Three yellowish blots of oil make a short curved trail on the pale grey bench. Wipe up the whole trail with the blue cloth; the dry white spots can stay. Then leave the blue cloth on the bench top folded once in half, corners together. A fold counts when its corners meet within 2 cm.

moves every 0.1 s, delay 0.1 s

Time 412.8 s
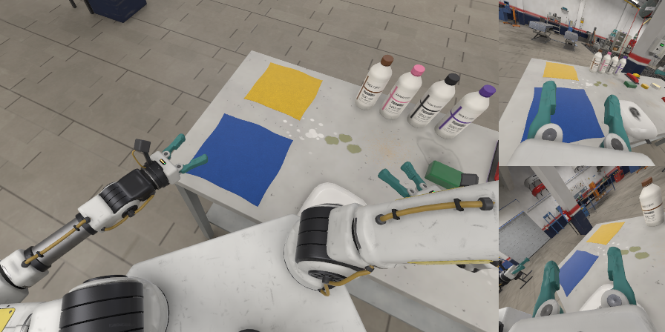C560 R578630322456507590586533539072e569554269 L464635340570507571571498430072e379624243

hold
R500500501
R500499504500501503500
R501499509499502508500
R502499516498504513500
R504500523497505519500
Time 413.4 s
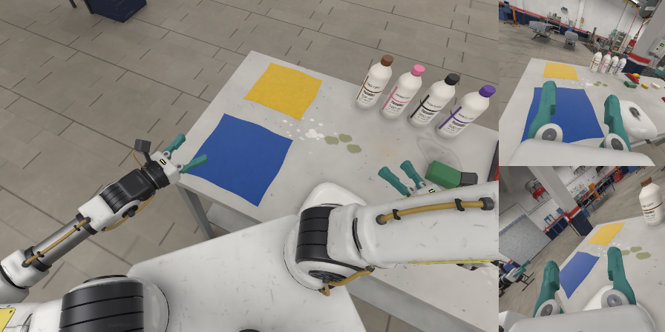C560 R578630324457505590584538538072e570555269 L464635340570507571571498430072e379624243

R504500530496506525500
R504499536496506531500e514511508
R503499541495507537500e516513509
R502500545494507544500e517516512
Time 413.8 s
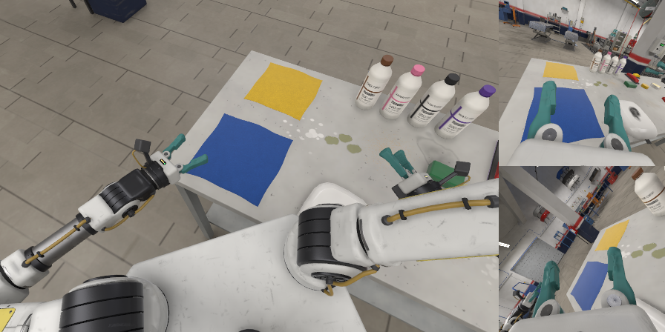C560 R580630335463497593570564531072e575558272 L464635340570507571571498430072e379624243

R500502547493507551500
R498505550493507557500
R495507552492506563500
R491511551492504569500
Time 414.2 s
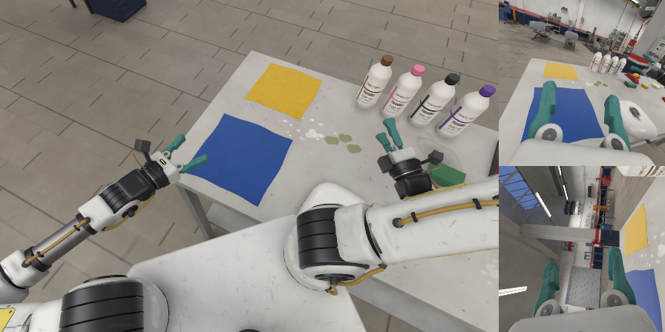C560 R580631354478484596516597520072e582565278 L464635340570507571571498430072e379624243

R486516550491504575500e514526527
R481521548491504578500e511527530
R474526544491504582500e508528532 L499499499
R467530539492504585500e506530532
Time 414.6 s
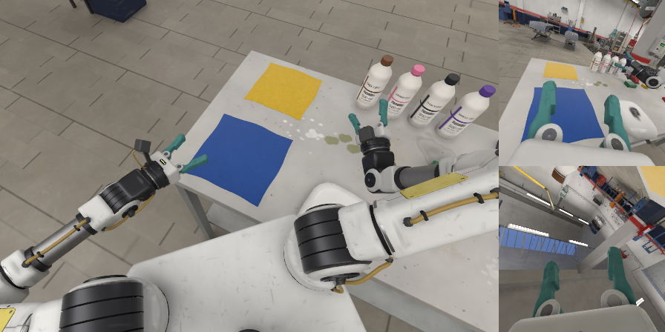C560 R576637374500483599428569511072e588576288 L464635340570507571571498430072e379624243

R461533534492506586500e502529533
R456534528491508586500e498528532
R453533522491511583500e496526529
R451530516491515582500e494525527
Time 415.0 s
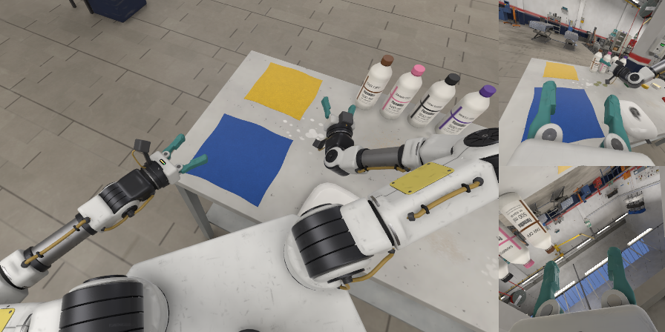C560 R562650389516504599409462516072e589588301 L464635340570507571571498430072e379624242

R450525511492518579500e492523525
R450520506492520574500e493519521
R452516503491522568500e492516519
R454512500490523563500e491515517
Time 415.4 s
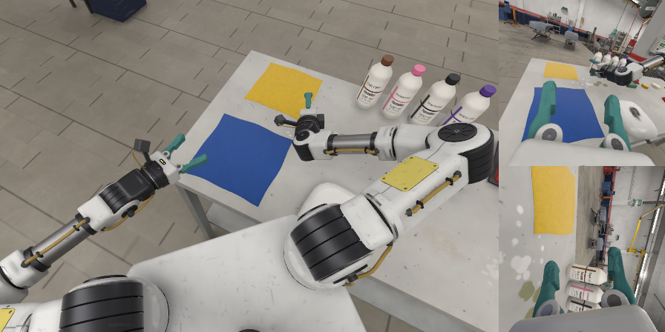C560 R543661394518534592495406535072e587598311 L464635340570507571571498430072e379624242

R456508497490523558500e493513513
R458504495490522552500e493511511
R461502494489521546500e492509511
R466501493489519539500e493510509
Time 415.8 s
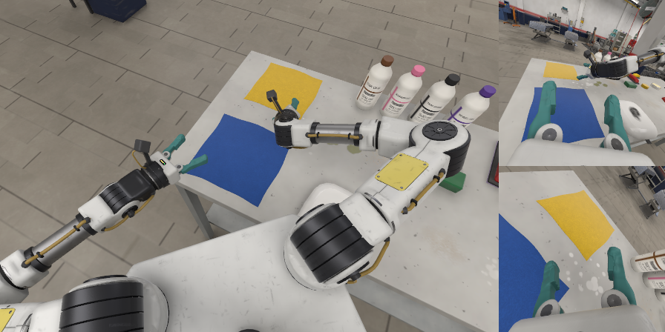C560 R525665394508557582574442533072e584604317 L464635340570507571571498430072e379624242

R470498493489517533500e493509508
R475498493491514526500e495507506
R481498494493511519500e496505505
R487498495495507513500e496503504
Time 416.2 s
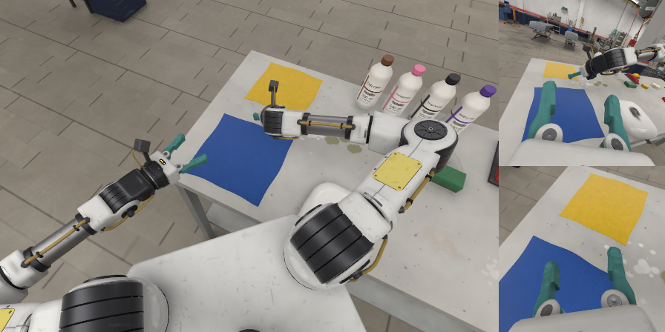C560 R512664392497569572598487517072e581607320 L464635340570507571571498430072e379624242

R494498497497504507500e499502501
hold
hold
hold
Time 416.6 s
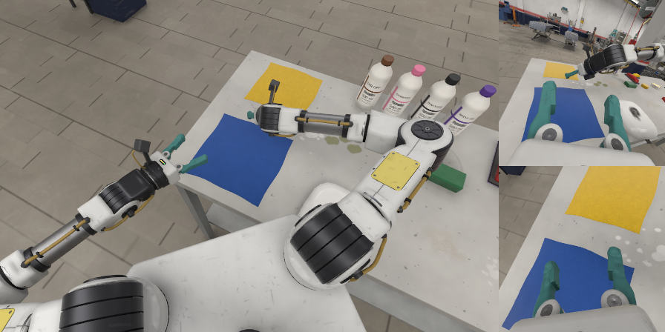C560 R509664391493572569600500510072e581608321 L464635340570507571571498430072e379624242

R500499499
hold
hold
hold
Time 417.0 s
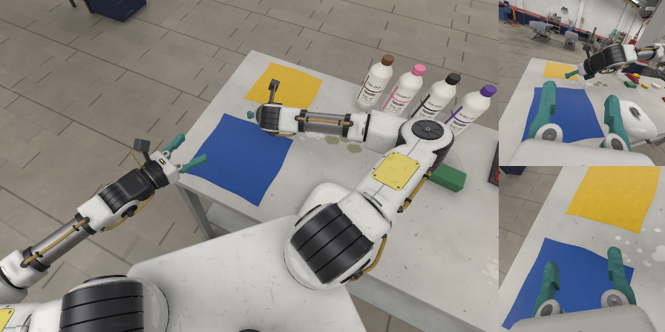C560 R509664391493572569600500510072e581607321 L464634340570507571571498430072e379624242

R500498498
hold
hold
hold
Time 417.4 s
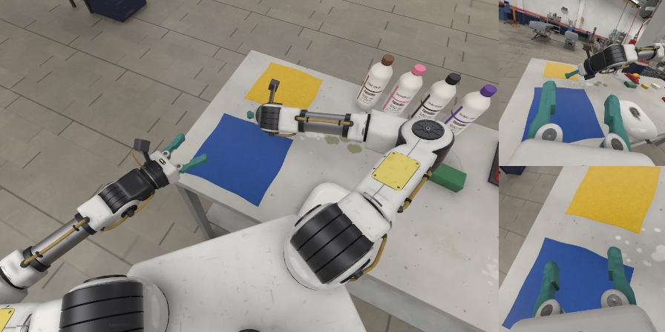C560 R509664391493572569599500510072e581607321 L464634340570507571571498430072e379624242

R493510497497498500477
R484521494493497499500
R479530492490496498500
R478533492489496498500
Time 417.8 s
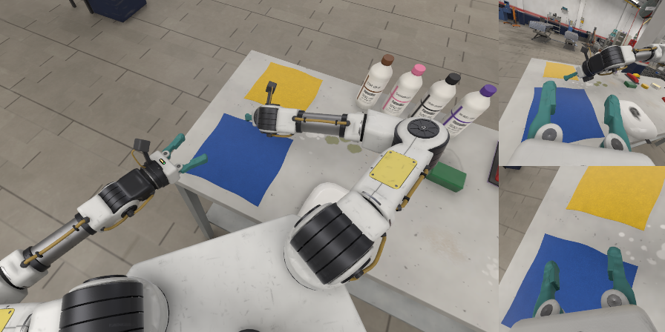C560 R506668390492575566599500512068e578609323 L464634340570507571571498430072e379624243

R481536493488495498500
R484537493488495499500
R490534494490496499500
R495529495492497499500
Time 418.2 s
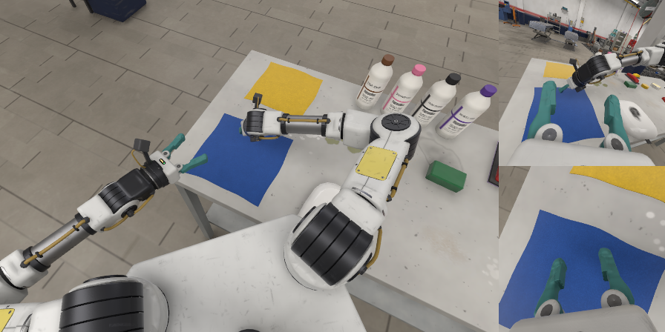C560 R498682387491585552598500518049e571613330 L464634340570507571571498430072e379624242

R498520497495498499500
R500514498
R500506499
hold
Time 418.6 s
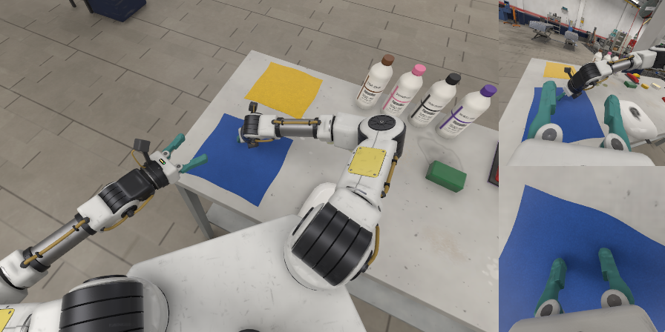C560 R497692386490589545598500521049e568617331 L464634340570507571571498430072e379624242

hold
hold
R503502499500502500500
R506502498500505500500
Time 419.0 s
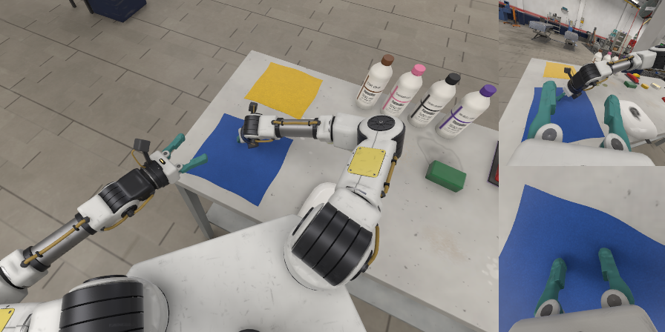C560 R497692387490589545598500521049e568617332 L464634340570507571571498430072e379624243

R510502497499509500500
R513502496499512500500
R516502495499515500500
R517502494499517500500
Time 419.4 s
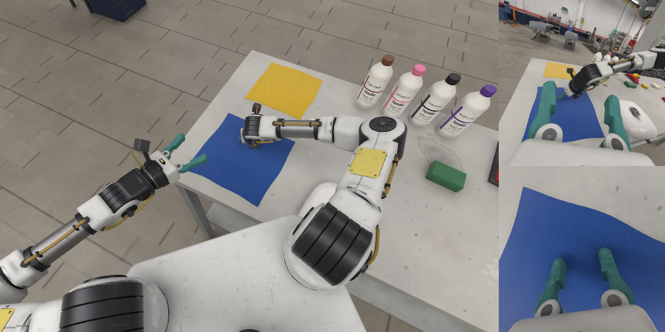C560 R500692386495589546599500511049e569617331 L464634340570507571571498430072e379624243

R517502493498517500500e505507495
R518502492498517500500
R518502492499517500500
R518502491499518500500
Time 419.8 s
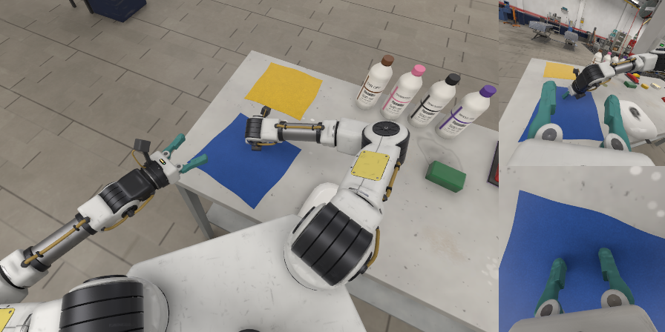C560 R506692384505590544599500489049e571620329 L464635340570507571571498430072e379624243

R518502491499518500500
R518502491498518500500
R518502490498517500500
R518502490499517501500
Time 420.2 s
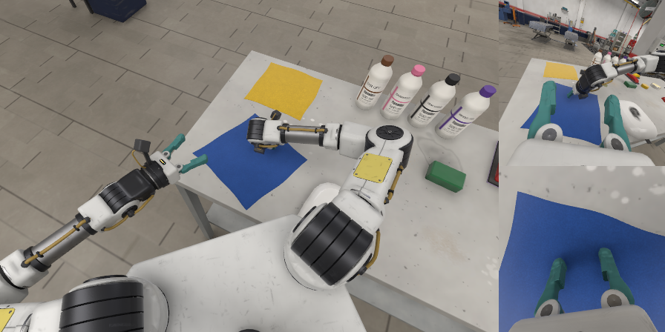C560 R512692380515590541594500466049e572621328 L464635340570507571571498430072e379624243

R518502490499517501500
R518502490499517500500
R517502490499516500500
R515502490499515501500
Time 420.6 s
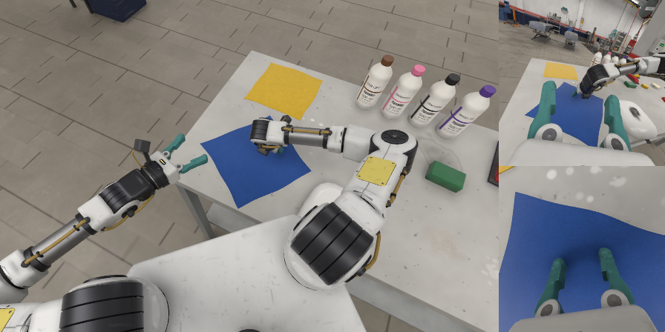C560 R518692377522591535584500446049e575622326 L464635340570507571571498430072e379624243

R512502492499512501500
R510502494499509500500
R507502496500505500500
hold
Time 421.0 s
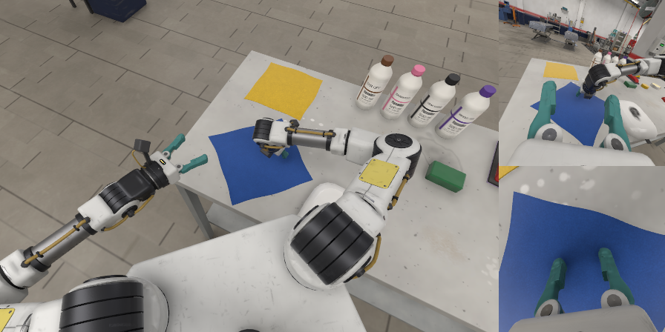C560 R523692374527591530574500433049e576623324 L464635340570507571571498430072e379624243

R502502499500501500500
hold
hold
R507502498
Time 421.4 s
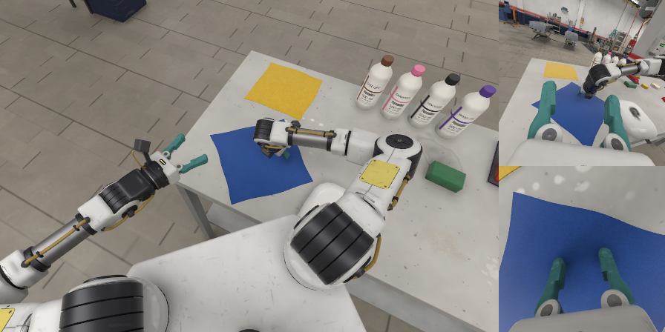C560 R523692374528591530573500432049e576623324 L464635340570507571571498430072e379624243

R512502497500501500500
R519502496e511501488
R523502497
R526502500
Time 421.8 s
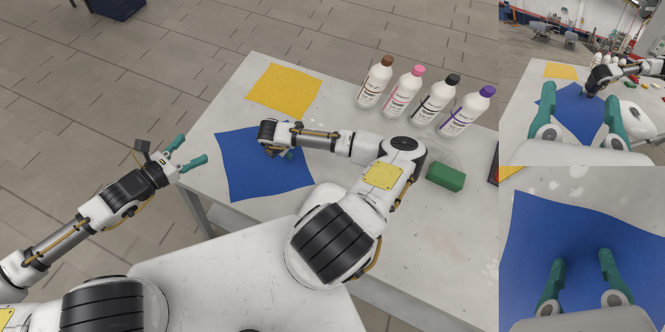C560 R527692373528591530573500431049e579623321 L464635340570507571571498430072e379624243

R529502503500499500500
R531502506
R534502508500498499500
R538502510501498499500
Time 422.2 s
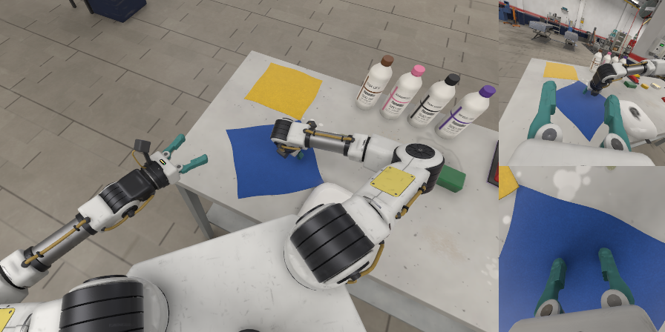C560 R537692374527591530573500432049e584621316 L464635340570507571571498430072e379624243

R540502511
R542502510502500499500
R542502509502500498500
R542502508502500498500e509497484
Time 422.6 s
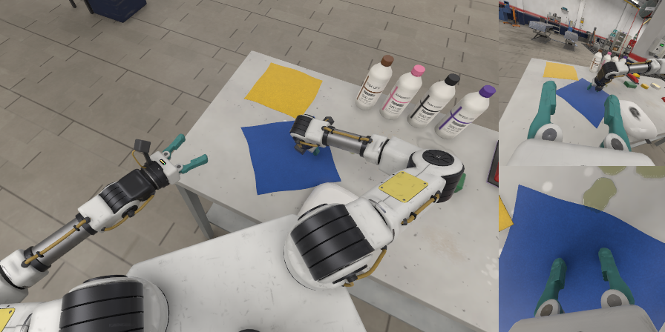C560 R551692378528591531575500433049e589617310 L464635340570507571571498430072e379624243

R542502507e509498483
R542502506502500499500e508497484
R542502506502500498500e507498485
R543502506502500498500e506499486
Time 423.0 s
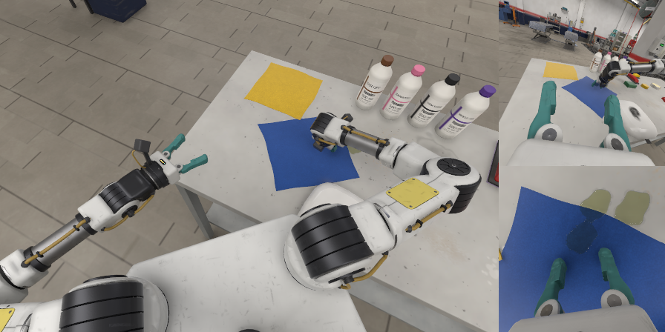C560 R567692381529590533575500434049e592615304 L464635340570507571571498430072e379624243

R542502505502501498500e505498488
R538502504
R532502503502501499500
R525502502
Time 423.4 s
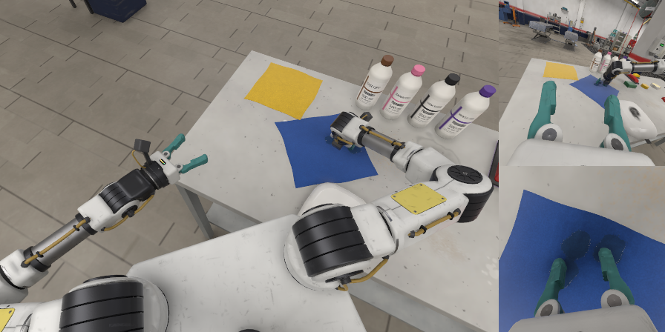C560 R582692383531588535574500433049e594614299 L464635340570507571571498430072e379624243

R518502501501500499500
R505502500
R493502498500500500500
R481502496499500501500
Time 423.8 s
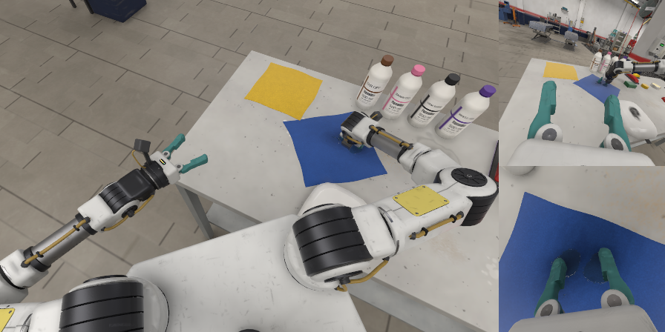C560 R589692384532587536574500433049e595613298 L464635340570507571571498430072e379624243

R473502495
R473502496499500501500
R480502497499500501500
R494502498
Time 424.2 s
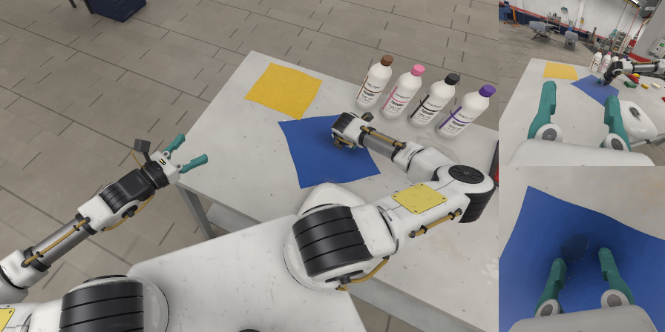C560 R580692382532588535574500433049e594613299 L464635340570507571571498430072e379624243

R507502500
R519502502500500500500
R528502503501500499500e502503494
R528502503
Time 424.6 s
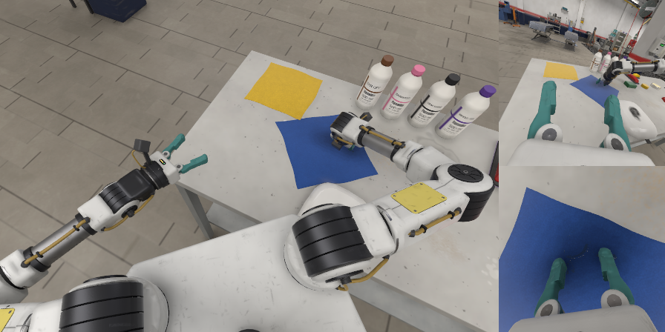C560 R582692383531588535574500433049e594613299 L464635340570507571571498430072e379624243

R522502502501501499500
R513502501
R506502500501500499500
hold
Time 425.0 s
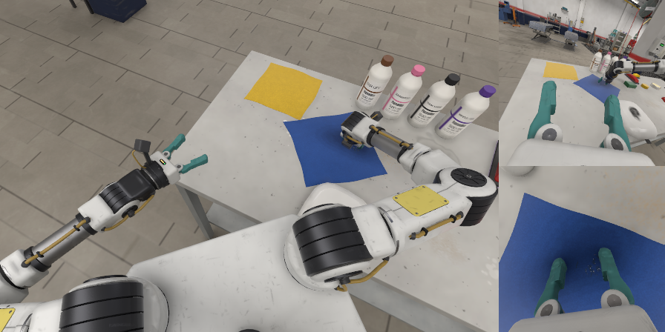C560 R589692384532588536574500433049e595614298 L464635340570507571571498430072e379624243

R502502499
hold
R499502499
R492502498499500500500
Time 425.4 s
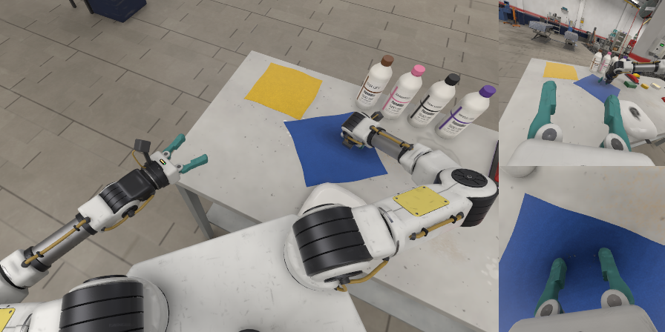C560 R590692384533587536574500433049e595614297 L464635340570507571571498430072e379624243

R482502496499500501500
R471502495499500502500
R463502494498500502500
R457502493498500502500
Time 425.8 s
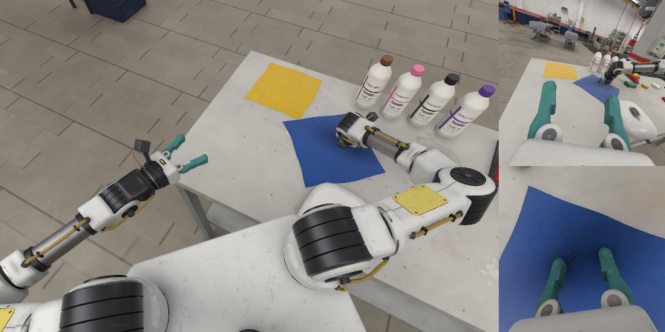C560 R584692383532588536574500433049e594614298 L464635340570507571571498430072e379624243

R455502493498500502500e494507513
R455502493498500502500e493509514
R454502493498500502500
R454502493498500502500
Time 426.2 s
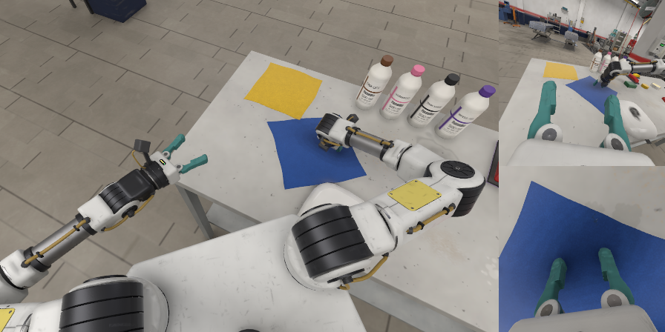C560 R567692381531589534574500433049e592615303 L464635340570507571571498430072e379624243

R454502492498500502500
R455502490498500502500
R455502489498499502500
R455502488
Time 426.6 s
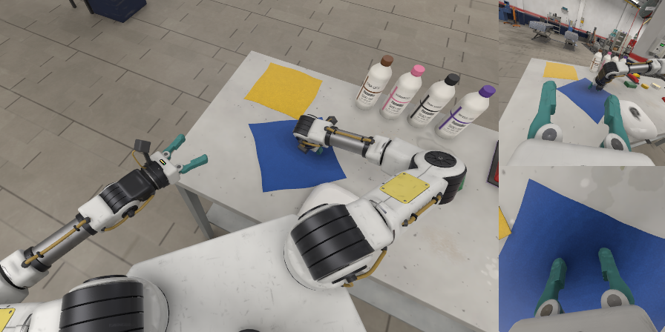C560 R550692378529590532574500433049e588618310 L464635340570507571571498430072e379624243

R455502489499498501500e485513518
R455502490499497501500
R456502494499497501500
R460502499499497501500
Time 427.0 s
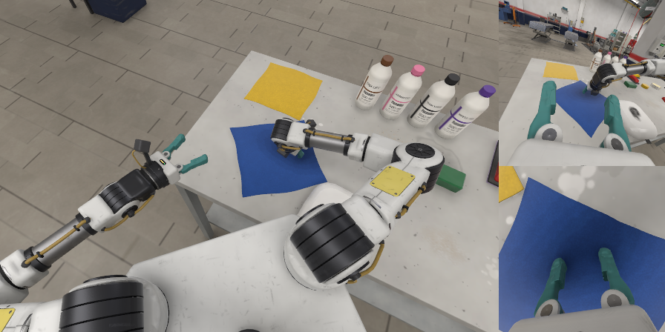C560 R533692374527591531575500434049e582621318 L464635340570507571571498430072e379624243

R467502502500497500500
R475502503500497500500
R487502504
R500502504
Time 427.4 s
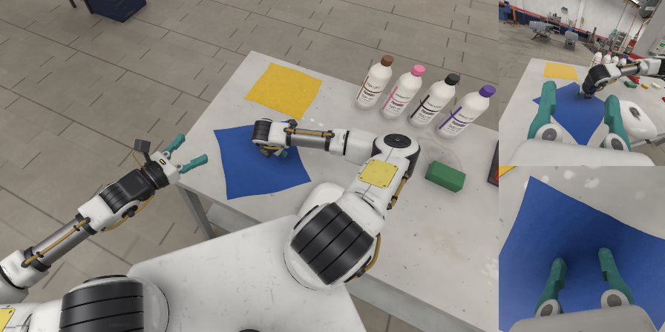C560 R520692375526591532578500437049e575623325 L464635340570507571571498430072e379624243

R509498503500500500500
R514490503501502499500
R513484503502506498500
R509481501503512496500
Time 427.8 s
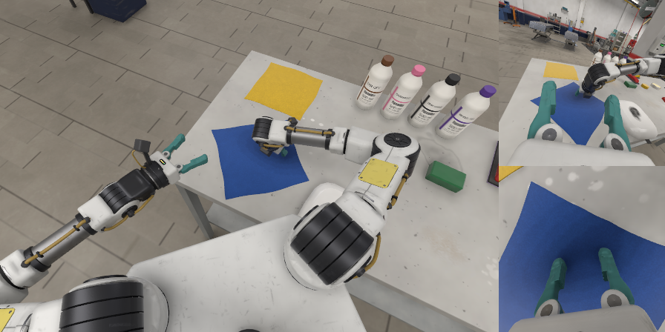C560 R522691376526591532578500437049e576622324 L464635340570507571571498430072e379624242

R506483499503516495500
R506484499504517494500
R507486500504517494500
R508486501504517494500
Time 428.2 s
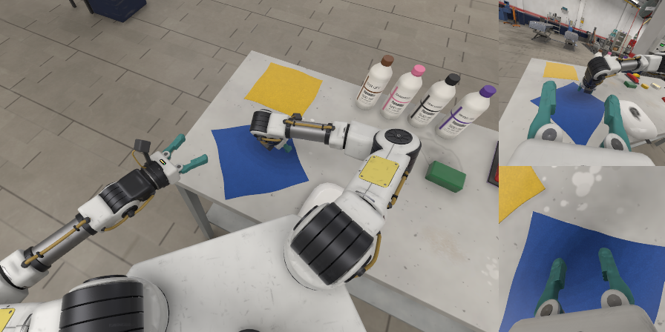C560 R525685376537588530564498423049e574621326 L464635340570507571571498430072e379624242

R510487501504518494500
R511488500504517494500e490492509
R512490500504517494500e491486509
R514492501503517494500e491483509
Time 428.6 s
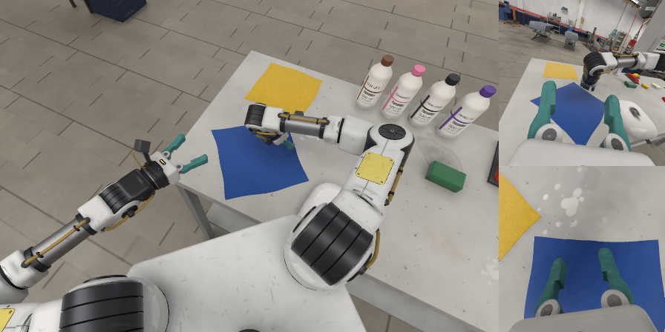C560 R529680377551583524544499410049e571619329 L464635340570507571571498430072e379624242

R512495501503514496500e492488507
R507497500e495494504
hold
hold
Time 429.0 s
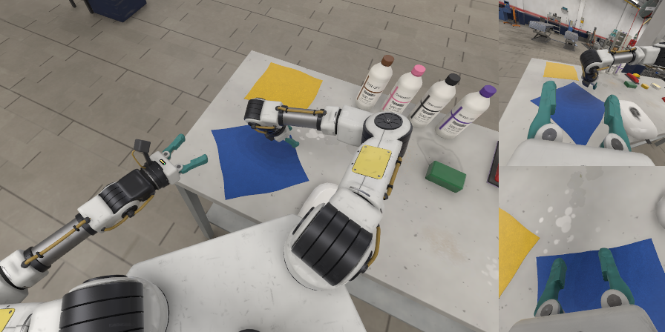C560 R533678377559579517527500404049e569614331 L464635340570507571571498430072e379624242

hold
R490506494499500502500
R480513489498500505500
R474519486498499507500
